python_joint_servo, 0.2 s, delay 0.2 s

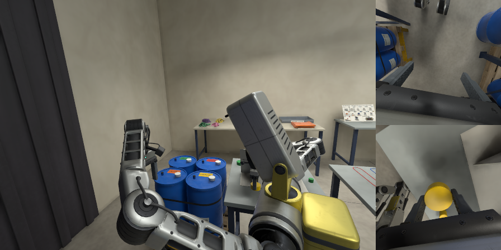R joints 68 120 -83 125 -88 75 4, 205 -482 82, -1 0 -100, 2 -100 0, 58. L joints 122 28 -87 69 -68 116 -133, 469 168 385, 0 0 -100, 0 100 0, 110. Torso joints 413. Base. Camera 22 541 712, 53 -82 -21, -85 -52 -8
right.servo_j([1.187, 2.099, -1.441, 2.187, -1.528, 1.301, 0.072])
right.gripper.move(0.058)
left.servo_j([2.129, 0.483, -1.525, 1.205, -1.190, 2.019, -2.320])
left.gripper.move(0.110)
torso.move(0.413)
base.move(0.000, 0.000, 0.000)

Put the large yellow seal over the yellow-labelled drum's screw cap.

right.servo_j([1.186, 2.089, -1.439, 2.182, -1.530, 1.302, 0.076])
right.gripper.move(0.044)
left.servo_j([2.126, 0.478, -1.527, 1.193, -1.194, 2.019, -2.329])
base.move(0.018, 0.000, 0.004)
